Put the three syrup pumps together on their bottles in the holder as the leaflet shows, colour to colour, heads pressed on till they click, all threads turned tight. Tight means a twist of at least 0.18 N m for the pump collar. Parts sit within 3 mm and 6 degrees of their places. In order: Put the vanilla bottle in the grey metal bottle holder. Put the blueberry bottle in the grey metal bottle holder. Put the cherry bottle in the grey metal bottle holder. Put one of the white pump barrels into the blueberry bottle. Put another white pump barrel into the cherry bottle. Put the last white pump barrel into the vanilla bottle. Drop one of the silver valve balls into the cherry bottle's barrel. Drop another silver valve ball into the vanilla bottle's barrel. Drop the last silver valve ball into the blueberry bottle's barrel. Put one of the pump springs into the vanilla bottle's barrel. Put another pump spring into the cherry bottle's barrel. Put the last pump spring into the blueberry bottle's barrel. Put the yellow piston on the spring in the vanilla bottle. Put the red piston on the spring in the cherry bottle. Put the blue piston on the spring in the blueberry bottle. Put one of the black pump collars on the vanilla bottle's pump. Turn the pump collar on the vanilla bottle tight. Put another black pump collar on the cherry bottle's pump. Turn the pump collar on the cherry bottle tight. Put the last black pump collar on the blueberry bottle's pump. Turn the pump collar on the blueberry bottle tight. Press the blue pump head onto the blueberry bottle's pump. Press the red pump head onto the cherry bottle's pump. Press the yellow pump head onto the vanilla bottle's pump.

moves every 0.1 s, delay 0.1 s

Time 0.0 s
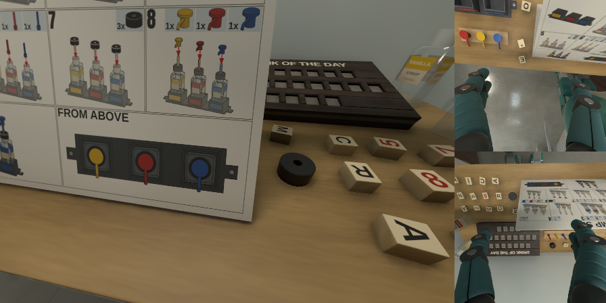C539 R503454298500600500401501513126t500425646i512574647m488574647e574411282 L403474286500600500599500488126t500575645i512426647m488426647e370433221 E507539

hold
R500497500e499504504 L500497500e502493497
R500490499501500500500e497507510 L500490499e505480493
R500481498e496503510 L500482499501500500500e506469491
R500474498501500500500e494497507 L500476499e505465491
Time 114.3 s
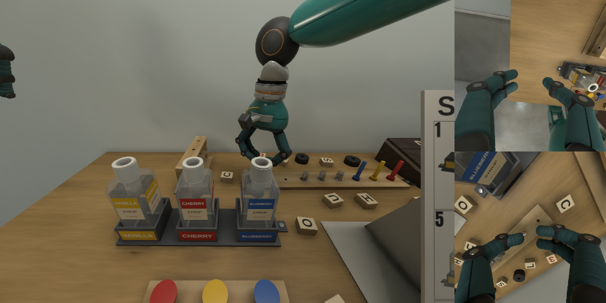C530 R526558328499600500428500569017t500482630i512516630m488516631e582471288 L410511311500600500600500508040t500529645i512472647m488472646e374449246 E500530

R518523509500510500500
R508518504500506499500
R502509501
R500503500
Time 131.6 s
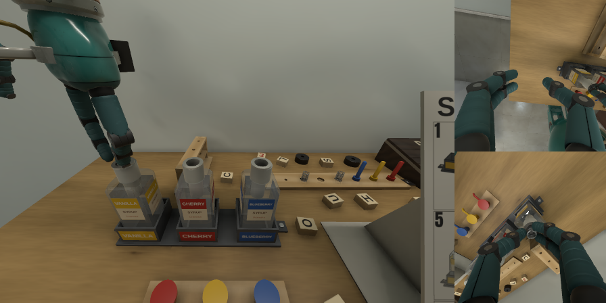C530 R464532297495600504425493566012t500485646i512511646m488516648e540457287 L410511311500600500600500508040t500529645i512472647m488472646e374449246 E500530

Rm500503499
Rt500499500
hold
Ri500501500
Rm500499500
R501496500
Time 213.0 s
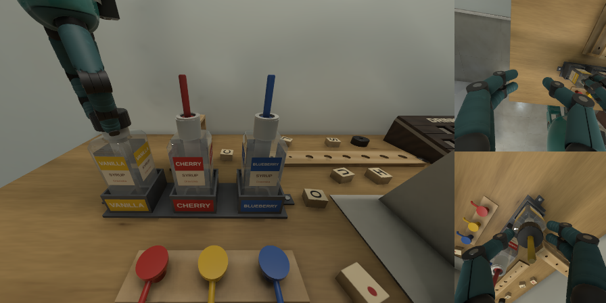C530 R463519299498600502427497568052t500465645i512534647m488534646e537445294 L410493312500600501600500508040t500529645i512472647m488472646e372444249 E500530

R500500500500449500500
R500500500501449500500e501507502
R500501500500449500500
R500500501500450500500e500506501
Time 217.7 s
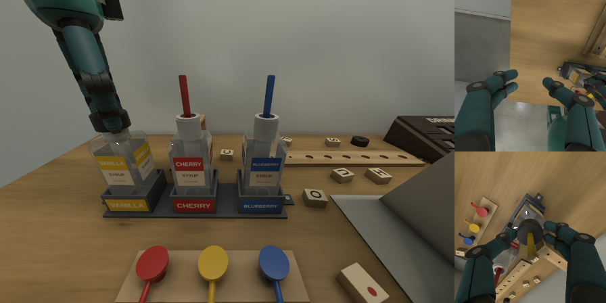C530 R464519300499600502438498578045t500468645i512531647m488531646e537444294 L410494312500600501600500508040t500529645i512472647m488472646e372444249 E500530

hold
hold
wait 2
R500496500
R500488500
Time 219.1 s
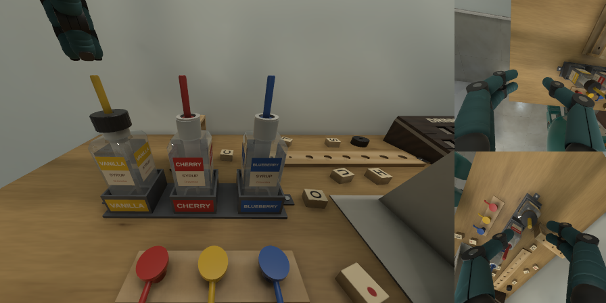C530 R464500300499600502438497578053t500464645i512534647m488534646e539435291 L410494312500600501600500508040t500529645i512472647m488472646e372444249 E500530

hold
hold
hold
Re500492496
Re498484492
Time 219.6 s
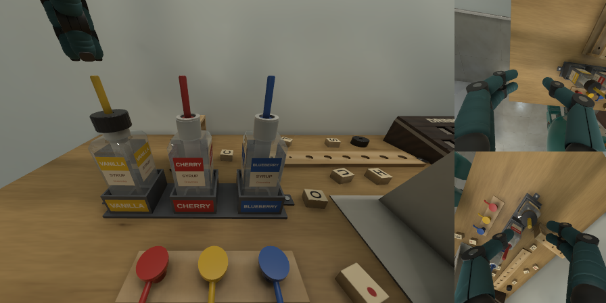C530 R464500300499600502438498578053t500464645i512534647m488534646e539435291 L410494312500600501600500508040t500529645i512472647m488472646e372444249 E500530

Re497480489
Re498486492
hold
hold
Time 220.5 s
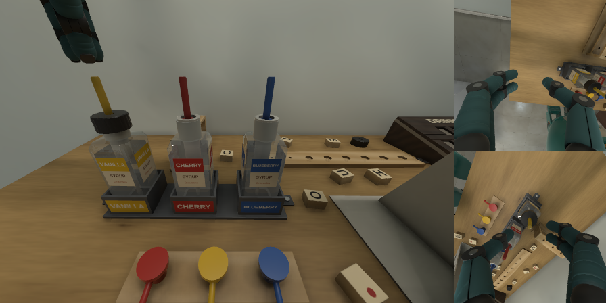C530 R464500300499600502438498578053t500464645i512534647m488534646e537428287 L410494312500600501600500508040t500529645i512472647m488472646e372444248 E500530

R520500508500493500500
R532500512500489500500e531497506
R542500516500486500500e539498507
R547501518500484500500e546502507
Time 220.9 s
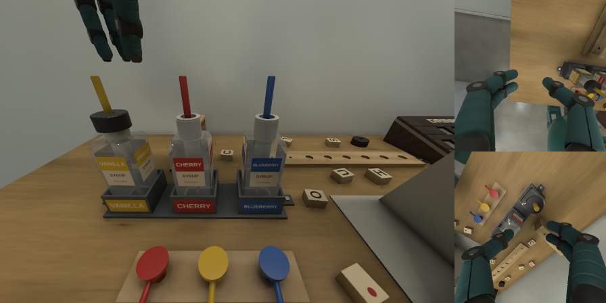C530 R475500305498600502428497570053t500464645i512534647m488534646e546427289 L410494312500600501600500508040t500529645i512472647m488472646e372444249 E500530

R549504519500483500500e547506506
R549511519500483500500e547510504
R548512519500483500500e545512502
R548515518500483499500e541513500
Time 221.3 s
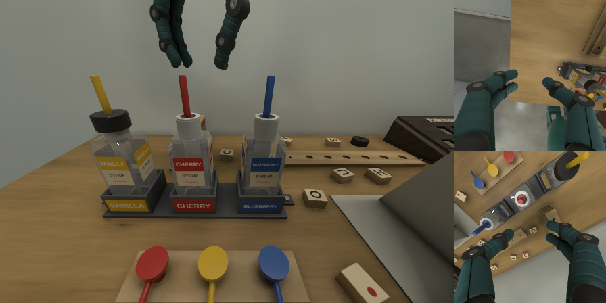C530 R497503313497600502413497549053t500464645i512534647m488534646e567429292 L410494312500600501600500508040t500529645i512472647m488472646e372444249 E500530

R547515518500483500500e539512497
R548518518500483500500e538515496
R547516519501483500500e536514494
R547516519501483499500e533512492
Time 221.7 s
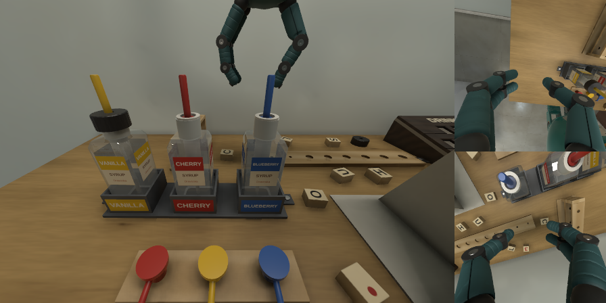C530 R518510320497600501403497525053t500464645i512534647m488534646e585436291 L410494312500600501600500508040t500529645i512472647m488472646e372444249 E500530

R547516519500483499500
R547516519500483500500
R547516518500483500500
R548517518500483500500e523510489
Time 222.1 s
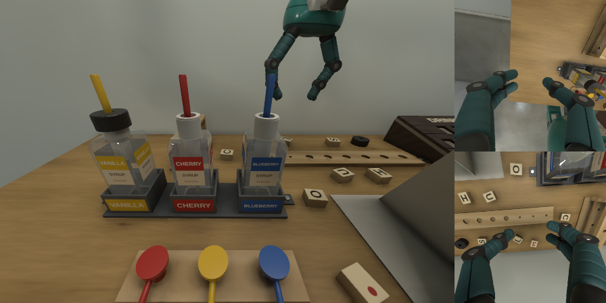C530 R539517328497600500400497499053t500464645i512534647m488534646e599442287 L410493312500600501600500508040t500529645i512472647m488472646e372444249 E500530

R548516519501483500500e521510489
R547516519501483499500e518513491
R547517519500483499500e514512493
R547516519501483500500
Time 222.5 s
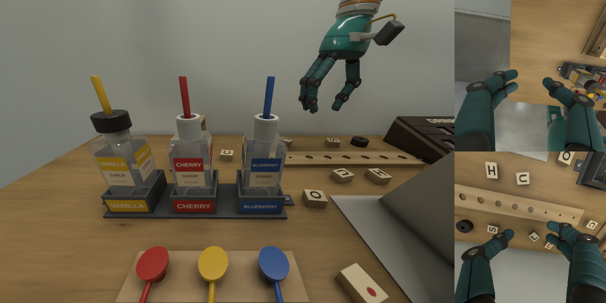C530 R561525336497600499404497473053t500464645i512534647m488534646e609448282 L410494312500600501600500508040t500529645i512472647m488472646e372444249 E500530

R547516519501483500500
R547516519501483500500
R548517518500483499500
R548517518500482499500
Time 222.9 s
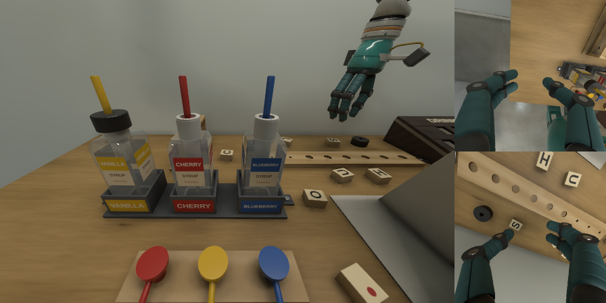C530 R582532344497600498414496450053t500464645i512534647m488534646e614454280 L410494312500600501600500508040t500529645i512472647m488472646e372444249 E500530

R546517519501482500500e498513504
R544518518501483500500
R539519515501485499500
R525521510501489499500
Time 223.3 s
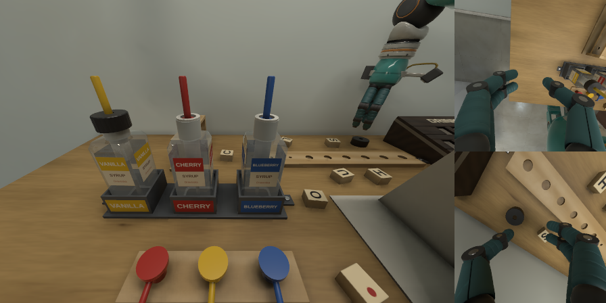C530 R602540352497600497429496429053t500464645i512534647m488534646e613461281 L410494312500600501600500508040t500529645i512472647m488472646e372444248 E500530

R512519505501494499500
R504511502
R501504501500499500500
hold
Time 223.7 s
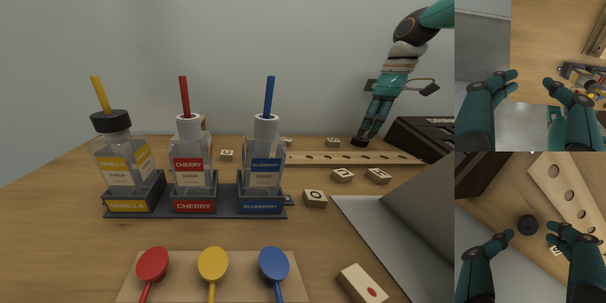C530 R608546354498600498435497424053t500464645i512534647m488534646e611467283 L410494312500600501600500508040t500529645i512472647m488472646e372444248 E500530

hold
hold
R501507502
R501515504501500499500
R501518503
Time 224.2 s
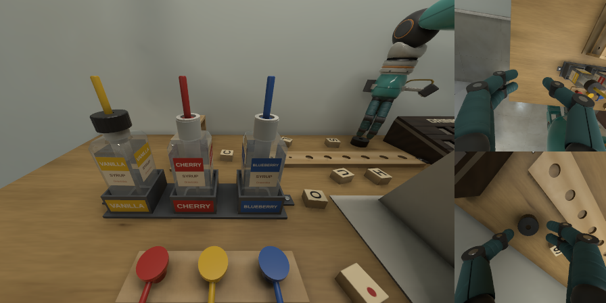C530 R608548354498600497436497424053t500464645i512534647m488534646e610468284 L410494312500600501600500508040t500529645i512472647m488472646e372444249 E500530

R500516502
R500510501
R500505500
hold
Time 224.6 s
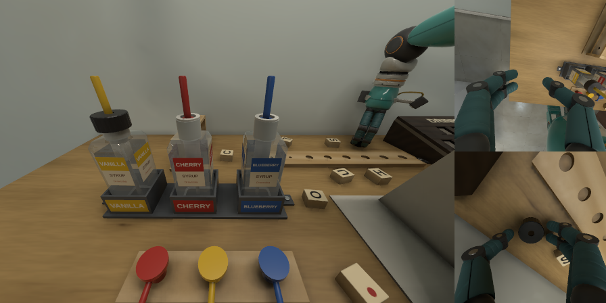C530 R608554355499600498436498424053t500464645i512534647m488534646e608472285 L410494312500600501600500508040t500529645i512472647m488472646e372444248 E500530

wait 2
Rt500505500i500495500m500495500
hold
Rt500505500i500495500
Rt500505500i500495500m500496500
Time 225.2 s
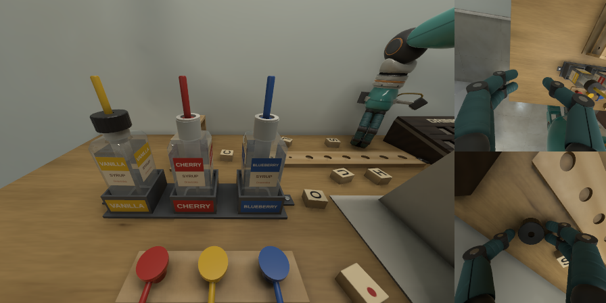C530 R608555355499600498436498423047t500467645i512532647m488531646e608472285 L410494312500600501600500508040t500529645i512472647m488472646e372444249 E500530

Rt500505500i500495500m500496500
Rt500505500i500495500m500496500
Rt500505500i500495500m500496500
Rt500499500i500499500m500496500
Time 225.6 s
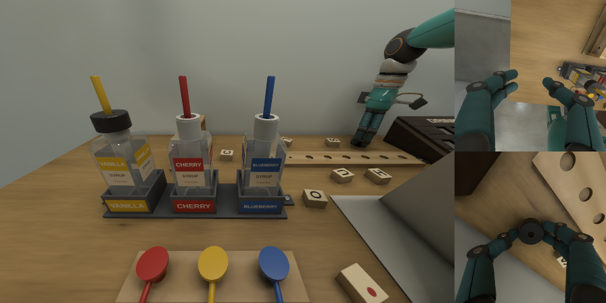C530 R608555355499600498436498423037t500472646i512527647m488527646e608472285 L410494312500600501600500508040t500529645i512472647m488472646e372444249 E500530

Rt500504499i500496499m500498500
Rt500513496i500490497m500492498
Rt500521493i500485495m500488496
Rt500516495i500488497m500490497
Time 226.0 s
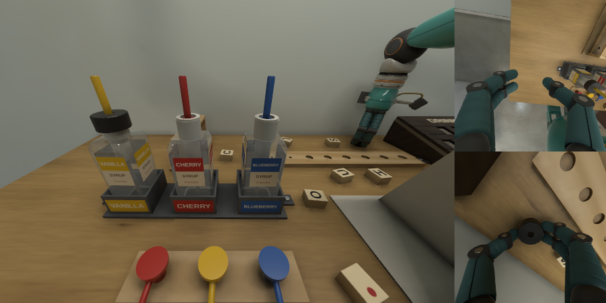C530 R608555355499600498436498423035t500474645i512526647m488525646e608472285 L410494312500600501600500508040t500529645i512472647m488472646e372444249 E500530

R500496500t500515495i500487496m500489497
R500490499500499500500t500515495
R494483497500496500500
R484477492500491500500e509479494
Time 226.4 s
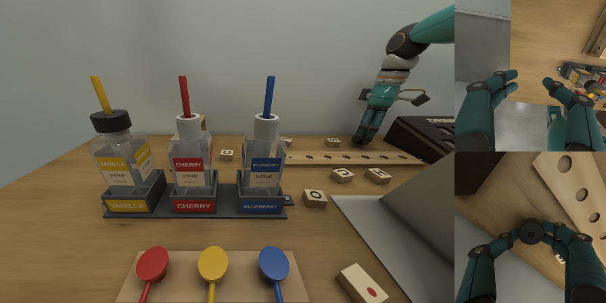C530 R607552355499600498437498423034t500474645i512525646m488525646e609471285 L410494312500600501600500508040t500529645i512472647m488472646e372444248 E500530

R473473487500486500500e510474492
R463474481500483500500e510476491
R457475479500482500500t500516495i500486497m500488497
R455477478499482500500t500517495
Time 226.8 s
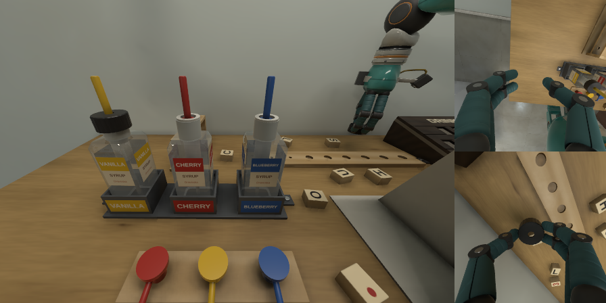C530 R594540348499600498455498411034t500474645i512525646m488525646e613461281 L410494312500600501600500508040t500529645i512472647m488472646e372444248 E500530

R455477478499481500500t500518494i500485496m500487496
R456477478499481500500t500519493i500484495m500486496
R456477478499481500500e494485502
R456477478500481500500e492483503
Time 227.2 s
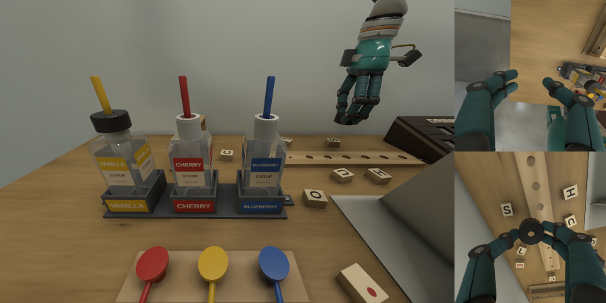C530 R574530339500600498482498402033t500475645i512525647m488525646e614455280 L410494312500600501600500508040t500529645i512472647m488472646e372444249 E500530

R455477478500482501500
R455477478499482501500
R456477479499481500500
R456478479499481500500
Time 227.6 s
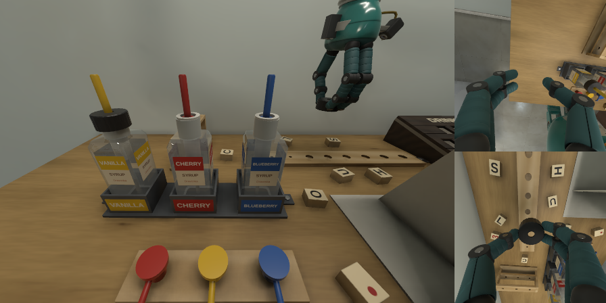C530 R554519330501600498511497401033t500475645i512525647m488525646e610448282 L410493312500600501600500508040t500529645i512472647m488472646e372444249 E500530

R456478478499482500500e480488510
R456477478500482500500e476484510
R456477479500481500500
R455477479500481500500
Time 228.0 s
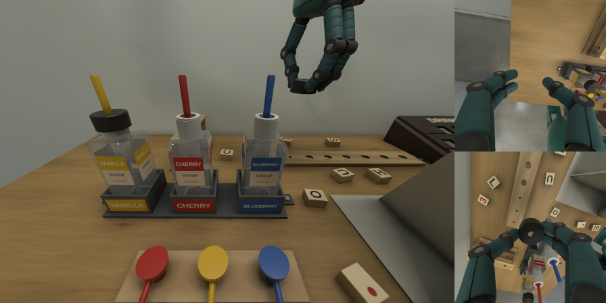C530 R535509320502600498539497408033t500475645i512525647m488525646e601443286 L410494312500600501600500508040t500529645i512472647m488472646e372444249 E500530

R455479478500482500500
R454481477499482500500e466489510
R454485477499482500500e462489509
R452490477500481500500e461492508
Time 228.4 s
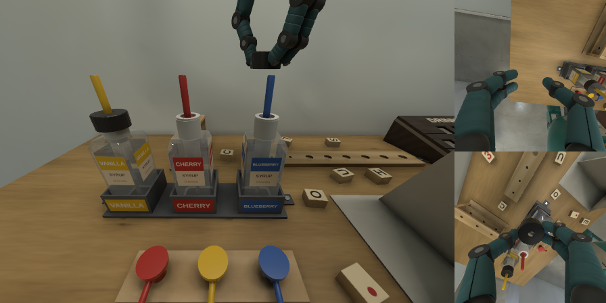C530 R514500311503600498563497423033t500475645i512525647m488525646e586438291 L410494312500600501600500508040t500529645i512472647m488472646e372444249 E500530

R452495478500482500500e458497508
R454499478500483501500e458500506
R464506482500486501500e466502504
R480515490500491501500
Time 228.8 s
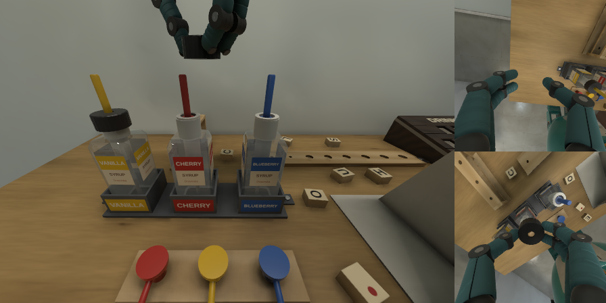C530 R494499301503600499582497443033t500475645i512525647m488525646e568436295 L410494312500600501600500508040t500529645i512472647m488472646e372444249 E500530

R493517497499496500500
R500510500
hold
hold
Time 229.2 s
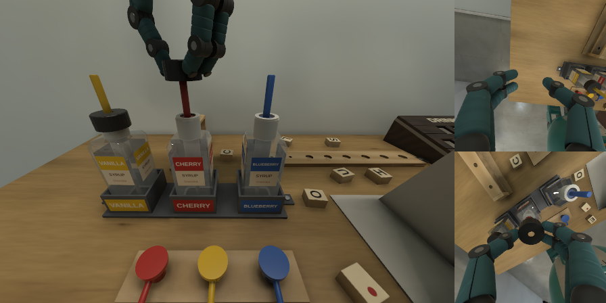C530 R490504299503600498585496447033t500475645i512525647m488525646e562439296 L410494312500600501600500508040t500529645i512472647m488472646e372444248 E500530

R500500500
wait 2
R499503501
R498506501
R498505501
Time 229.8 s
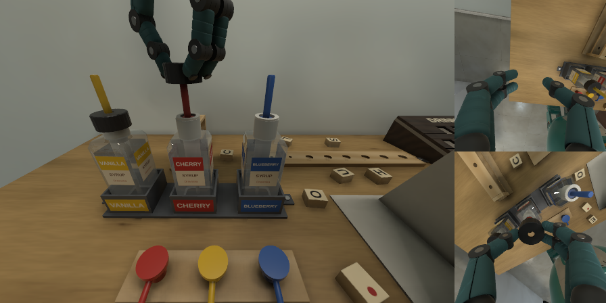C530 R490505300503600498585496447033t500475645i512525647m488525646e563439296 L410493312500600501600500508040t500529645i512472647m488472646e372444249 E500530

R499502501
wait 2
R500500500
hold
R500502500
R500505500
